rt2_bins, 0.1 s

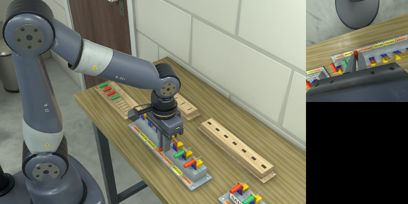R 351 -137 83, -3 0 -100, 8 100 0, 10. Base. Camera -112 -703 827, 47 62 -62, 77 -63 -4

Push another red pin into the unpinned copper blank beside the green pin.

0 130 128 128 128 128 128 255 128 128 128
